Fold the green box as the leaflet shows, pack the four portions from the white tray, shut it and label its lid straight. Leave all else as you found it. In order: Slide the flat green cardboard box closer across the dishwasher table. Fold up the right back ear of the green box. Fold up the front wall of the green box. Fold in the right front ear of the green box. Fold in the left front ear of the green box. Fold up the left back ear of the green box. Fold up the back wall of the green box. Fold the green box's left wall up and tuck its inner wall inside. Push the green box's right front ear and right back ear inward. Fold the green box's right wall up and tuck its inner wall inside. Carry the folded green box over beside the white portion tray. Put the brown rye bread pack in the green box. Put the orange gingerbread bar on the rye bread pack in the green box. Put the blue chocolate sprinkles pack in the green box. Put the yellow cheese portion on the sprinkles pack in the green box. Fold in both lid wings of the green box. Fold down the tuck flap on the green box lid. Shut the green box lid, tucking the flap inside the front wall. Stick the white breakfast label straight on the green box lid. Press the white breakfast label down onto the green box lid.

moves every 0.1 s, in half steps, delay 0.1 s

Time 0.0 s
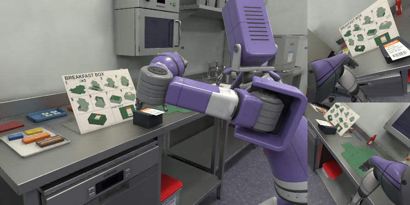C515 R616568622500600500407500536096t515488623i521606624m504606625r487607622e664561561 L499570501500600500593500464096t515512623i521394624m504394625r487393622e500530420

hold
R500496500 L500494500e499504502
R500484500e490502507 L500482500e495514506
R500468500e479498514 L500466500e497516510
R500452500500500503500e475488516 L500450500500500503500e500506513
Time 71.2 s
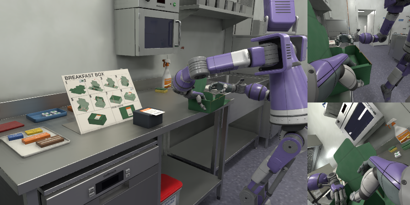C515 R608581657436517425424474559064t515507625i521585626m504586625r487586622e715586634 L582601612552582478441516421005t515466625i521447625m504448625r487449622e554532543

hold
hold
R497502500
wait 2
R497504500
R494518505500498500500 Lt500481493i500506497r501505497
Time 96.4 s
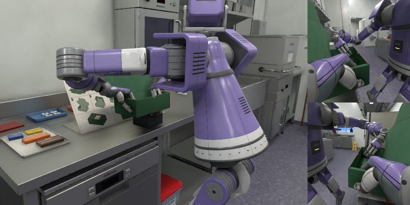C515 R512576548530582452429486431005t514533624i521552625m504552625r488552622e583563578 L475575508552581472433518428004t516466624i521446625m504448625r487450622e437518438

B506533499
B506532500
B506531500
B505529500
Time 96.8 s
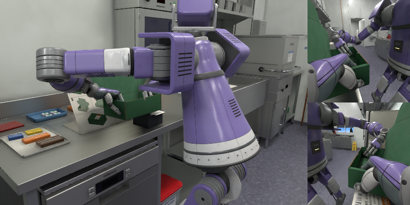C515 R501576540530582452429486431005t514533624i521552625m504552625r488552622e572563569 L464575499552581472433518428004t516466624i521446625m504448625r487450622e425518429

B504528499
B504526500
Rt502524491i499492497m501494497 B504524500
B504522500
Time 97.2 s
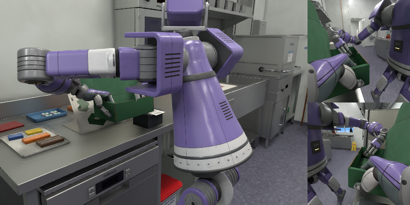C515 R493575532530582452429486432005t514533624i521552625m504552625r488552622e563563562 L455575492552581472433519428004t516466624i521446625m504448625r487450622e416518422

B504522499
B504520500
B503517500
B502515500
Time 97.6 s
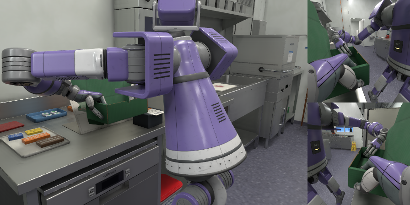C515 R486576527530582452428486432005t514533624i521552625m505552625r488552622e556563556 L448575487552581472433519428004t516466624i521446625m504448625r487450622e409518417

B502513500
B502511500
Li500509497m500506497r502507497 B502509500
B501508500
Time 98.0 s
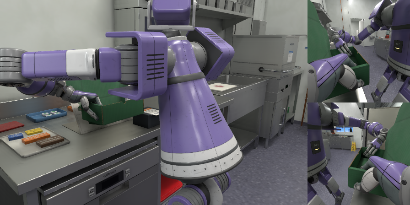C515 R482576524530582452428486432005t514533624i521552625m505552625r488552622e551563553 L444575484552581472433519428004t516466624i521446625m504448625r487450622e405518413

B501506500
hold
hold
hold
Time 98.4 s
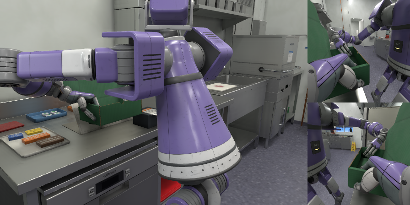C515 R480576523530582452428486432005t514533624i521552625m505552625r488552622e549563551 L443575482552581472433519428004t516466624i522446626m504448625r488450622e403518412

hold
hold
R498502499 L500502500
R499514502 L500514503
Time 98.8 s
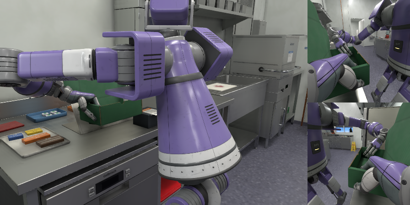C515 R480576523530582452428486432005t514533624i521552625m505552625r488552622e549563551 L443575483552581472433519428004t516466624i522446626m504448625r488450622e403518412

R496530505500500500500 L499532504
R495556506 L500556507500498500500
R496574509 L498574509
R496584509500500500500 L498582509
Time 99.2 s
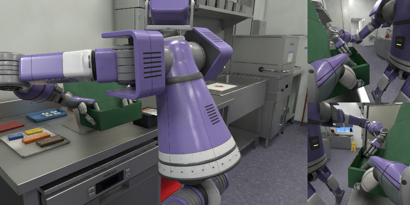C515 R480584524530582452429486431005t514533624i521552625m505552625r488552622e549564550 L443583483552581472433519428004t516466624i522446626m504448625r488450622e403521414

R497576508t503524491r500493496 L498576509
R496562505 L498564506
R498548503 L499548504500498503500
R499532502 L500532503
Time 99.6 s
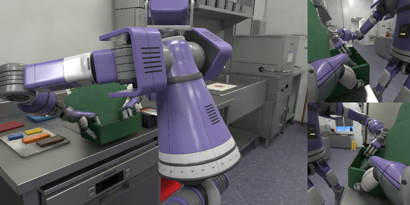C515 R479598525531582451429486431005t514533624i521552625m505552625r487552622e549568547 L442597485553580472433519428004t516466624i522446626m504448625r488450622e404530419

R500522500t502519494i500494498m500496498r502495498 L502522501t502482494i499506498m501504498r501505497
Rt501507498i500498499m500499499r501498499 Lt501494498i500502499m500501499r500502499
Rt500499500i500501500m500501500r500501500 L500506500t500501500i500499500m500499500r500499500
Ri500502500m500502500r499502500 Lt500501500i500498500m500499500r500498500
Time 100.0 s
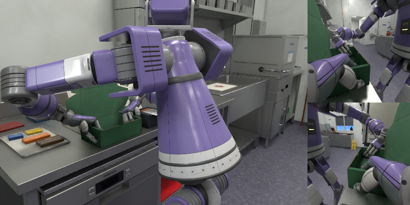C515 R479601525530583453429486431006t514532625i521552625m505552624r487552621e549569546 L442601485552581473433518428006t516467624i522446626m504448625r488450622e404532420

Rt500499500i500502500m500502500r499503500 L500502500t500501500i500498500m500498500r500498500
Rt500499499i500503500m500503500r500503500 Lt500501500i500497500m500497500r500497500
Rt501496499i500508500m500508500r500507500 Lt500505500i500493500m500492500r500493500
Rt501494499i500511500m500510500r501509500 Lt499508500i500490500m500489501r501490500
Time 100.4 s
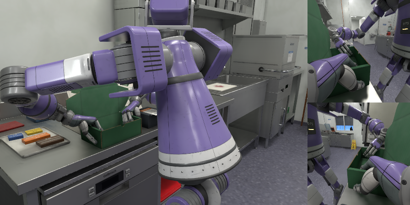C515 R479601525530583453429486431012t514529624i521555625m505555624r486555621e549569546 L442601485552581473433518428011t516469625i522443626m504445625r488447622e404532419

Rt501496500m500509501r501510500 Lt499505500r500492499
Rt501500500m499505501 Lt499500500r500492500
Rt501503501
Lt500497500
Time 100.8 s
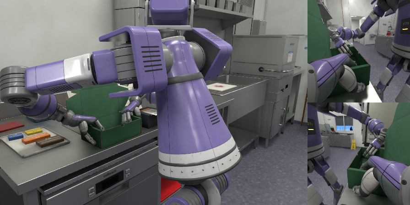C515 R479601525530583452429486431025t515525624i521565625m504565625r487566621e549569546 L442601485552581473433518428025t515474625i522434626m504435626r488436622e404532419

R502500501t500500501i500502500m500502500r500502500 L500496500t500500499i499499500m500498500r500497500
R508476496t500499500r500502500 L505472494498498499500t500501500
R512450491i500502500m500503500r500502500 L509442492500494500500i500499500
R512438491t500497499i500504500m500504500r500504500 L503414492506484502500t500504500i500496500m500496500r500496500
